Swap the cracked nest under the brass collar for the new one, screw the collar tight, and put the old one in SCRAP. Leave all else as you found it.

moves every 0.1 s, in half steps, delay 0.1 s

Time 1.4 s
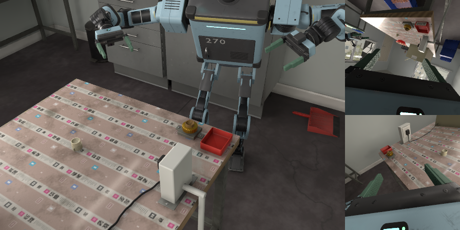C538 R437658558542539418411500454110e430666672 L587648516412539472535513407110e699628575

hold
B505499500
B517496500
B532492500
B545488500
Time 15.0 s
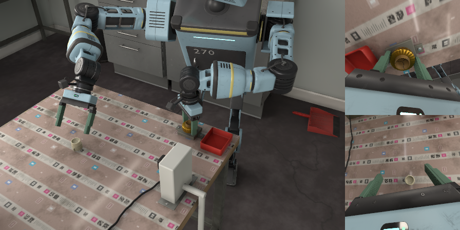C538 R404682466473573437408500540110e406624575 L507702487500600500461500592057e584648488

hold
L500500500500492500500
L500500500500454500500
L500500500500412500500
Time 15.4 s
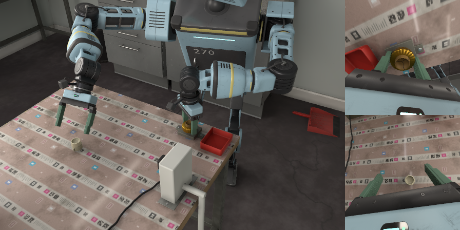C538 R404682466473573437408500540110e406624575 L507702486500600500448500586057e584648488

L500500500500392500500
L500500500500386500500
L500500500500386500500
L500500500500386500500
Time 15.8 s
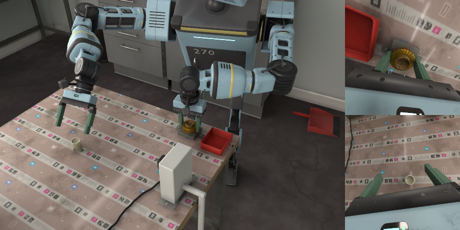C538 R404682466473573437408500540110e406624575 L507702486501600500402500521057e584649488

L500500500500386500500
L500500500500386500500
L500500500500386500500
L500500500500386500500
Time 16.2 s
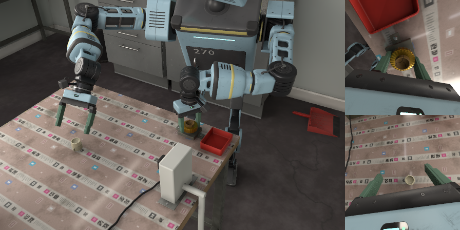C538 R404682466473573437408500540110e406624575 L508702487501600501419501442057e584651488

L498500500500386500500e500500500
L498500500500386500500
L498500500500386500500
L498500500500388500500
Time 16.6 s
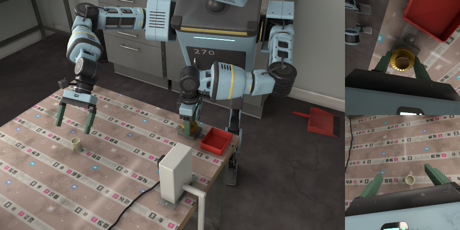C538 R404682466473573437408500540110e406624575 L508702487501600501490501401057e584652488

L498500500500388500500
L498500500500386500500
L498500499500386500500
L500500498500386500500
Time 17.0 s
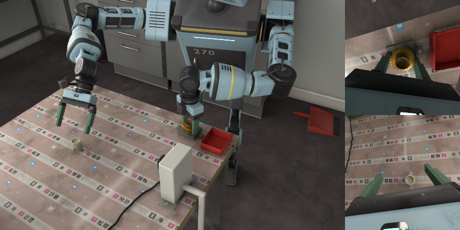C538 R404682466473573437408500540110e406624575 L508702487501600501566500425057e584654489

L500500498500386500500
L500500498500384500500
L500500498500384500500
L500500498500386500500
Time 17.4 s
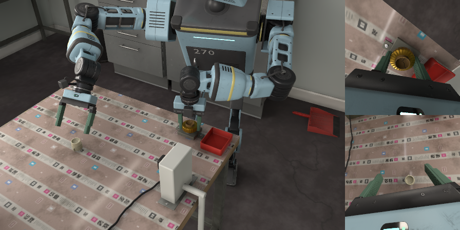C538 R404682466473573437408500540110e406624575 L507702487500600501600500500057e584656489

L500500498500388500500
L500500498500388500500
L500500498500388500500
L500500498500392500500
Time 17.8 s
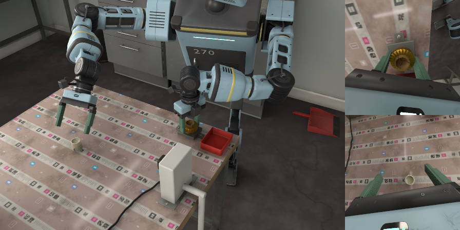C538 R404682466473573437408500540110e406624575 L507702487500600501568499574057e583659490

L500500498500432500500
hold
L500500498500496500500
hold
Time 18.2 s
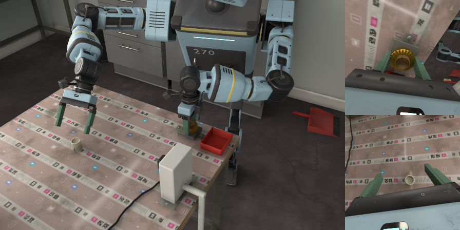C538 R404682466473573437408500540110e406624575 L507702487500600501542499591057e583660490

L500500498500500500510
hold
hold
hold
L500500502500508500500
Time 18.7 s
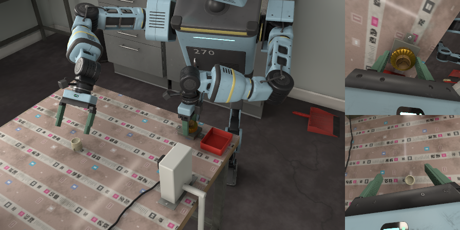C538 R404682466473573437408500540110e406624575 L507702486500600501542499591067e583660490

L500500502500548500500
L500500500500590500500
L500500500500610500500
L500500500500612500500
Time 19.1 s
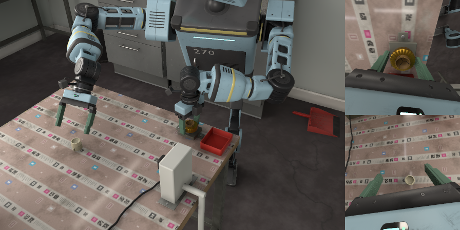C538 R404682466473573437408500540110e406624575 L507702487500600501583499556067e583658490

L500500500500614500500
L500500500500614500500
L500500500500614500500
L500500500498614500500
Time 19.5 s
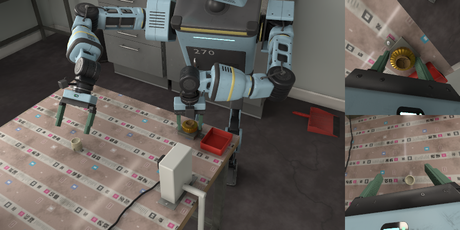C538 R404682466473573437408500540110e406624575 L507702487501600501597500476067e584656489

L500500500500614500500
L500500500500612500500
L500500500500612500500
L500500500500612500500
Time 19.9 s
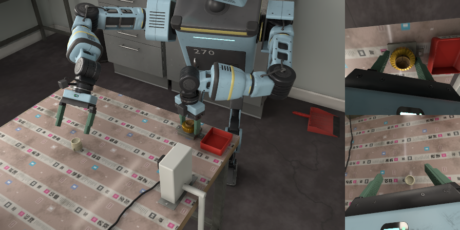C538 R404682466473573437408500540110e406624575 L507702487501600501547500412067e584653489

L500500500500614500500
L500500500500614500500
L500500500500614500500
L500500500500614500500
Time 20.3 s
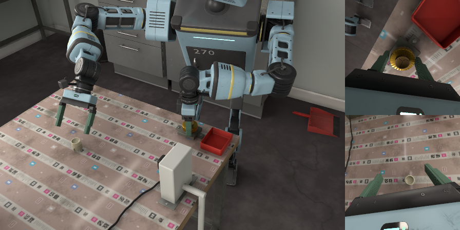C538 R404682466473573437408500540110e406624575 L507702487501600500466501406067e584651488

L500500500500614500500
L500500500500612500500
L502500500502612500500
L500500500502612500500
